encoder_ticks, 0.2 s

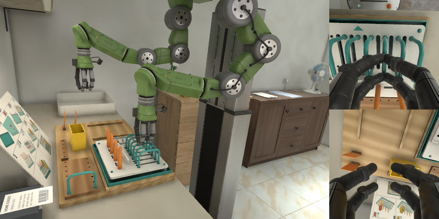R joints 11 -5 72 48 115 153 0, 517 -281 1052, 0 0 -100, -26 97 0, 21, tips 19 -18 147, 18 19 146, -18 18 147, -18 -19 146. L joints -20 -45 69 76 43 -123 -27, 353 95 911, 1 -1 -100, 0 100 -1, 0, tips 18 5 145, 18 -6 146, -18 -6 146, -18 6 146. Torso joints 819. Base. Camera 653 816 1274, -45 -85 -28, -89 45 7
2170,1990,2872,2592,3359,3794,2043,21,19,-18,147,18,19,146,-18,18,147,-18,-19,146,1817,1540,2829,2907,2533,652,1736,0,18,5,145,18,-6,146,-18,-6,146,-18,6,146,819,0,0,2048

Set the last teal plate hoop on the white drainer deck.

2170,1988,2877,2590,3356,3797,2040,21,19,-18,147,18,18,146,-18,18,146,-18,-19,146,1821,1517,2893,2903,2576,582,1774,0,18,0,144,18,3,143,-18,1,143,-18,-4,143,819,0,0,2048
